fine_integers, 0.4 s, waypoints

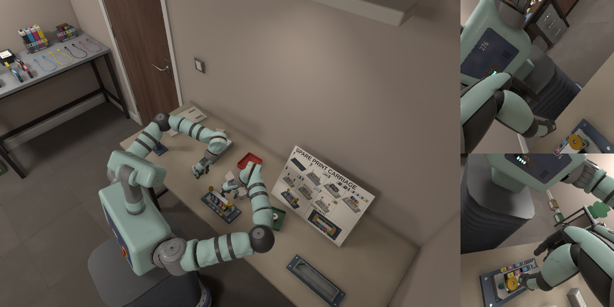R 416 -95 210, 0 0 -100, -69 73 0, 23, tips 13 14 104, 12 64 105, 5 36 62. L 390 82 209, 0 0 -100, 100 1 0, 24, tips 13 -14 104, 12 -64 105, 5 -36 62. Base. Camera -20 -687 1314, 40 53 -74, 79 -61 -1
41632,-9494,20962,-11608,29173,-60,2329,1306,1419,10422,1243,6402,10502,541,3614,6187,38987,8183,20946,-22063,-22350,-86,2377,1295,-1406,10408,1216,-6445,10550,524,-3642,6213,0,0,0

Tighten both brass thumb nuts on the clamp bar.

done
